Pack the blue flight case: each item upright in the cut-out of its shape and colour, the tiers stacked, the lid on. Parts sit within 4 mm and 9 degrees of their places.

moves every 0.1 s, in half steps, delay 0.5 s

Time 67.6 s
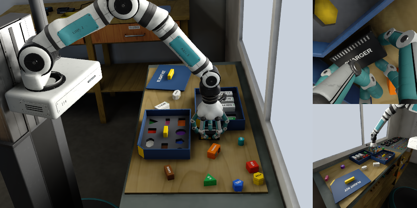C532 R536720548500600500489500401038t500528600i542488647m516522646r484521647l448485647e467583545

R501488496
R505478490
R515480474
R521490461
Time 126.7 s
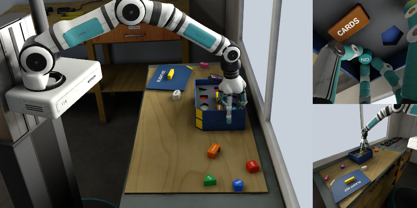C532 R563706568510600500599490493024t500479646i589471645m512516645r489516646l411471645e470591554

R497456497t500495500i511496494m506508502r495506500l489496493
R496434489t500491500i513496492m506509501r493508500l483495489
R494426475500498500500t500491500i513496492m504506500l482494488
R489442441499494503500i512496491m501502500l486496490
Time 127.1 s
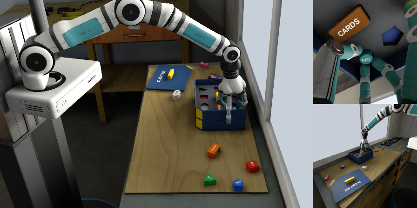C532 R563706568510600500599490493026t500479646i589471645m512517645r488517646l411471645e470591554

R486468408499492504500
R484488389501492504500i507498495l495498496
R484498387501492502500i505499497
R482504388499492503500i504499497l498499498
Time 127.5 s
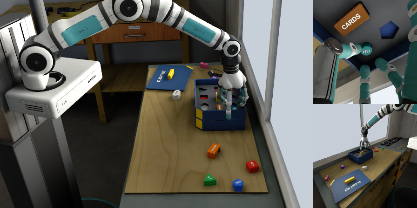C532 R563696566510599500599490493041t500473646i599468640m518525646r484522646l400467639e466584553

R482506390497492505500
R482508390499492504500
R484512389499492503500l498500498
R484516389499492503500
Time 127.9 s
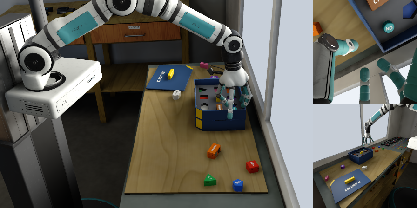C532 R560690546508600501600492499046t500469646i609464632m518525646r481525647l388464630e465579542

R482520390499492504500
R483524392499492503500l497499497
R484530394499492503500
R485538398499492503500
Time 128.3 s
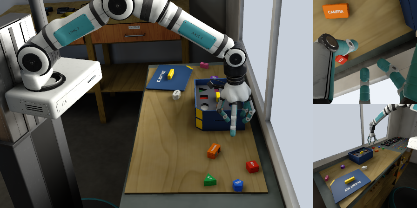C532 R557692522505600501600495505046t500469646i612464630m518525646r481525647l389464631e465580531

R484546402497492503500
R486552418497494503500
R490554438498496501500
R492548463500496500500
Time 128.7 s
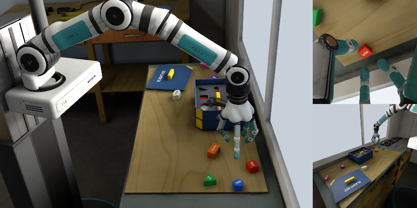C532 R554697499503600501599497512046t500469646i612464630m518525646r481525647l389464631e466587520

R494538483
R496520495
R499504498
hold
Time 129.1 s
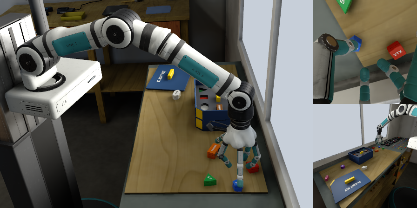C532 R551708479500600500599500517046t500469646i612464630m518525646r481525647l388464630e467599511

hold
R497510503t500501500m499499500r501499500l499499499
R495520504500502500500t500504500m498496500r503496500
R494524502
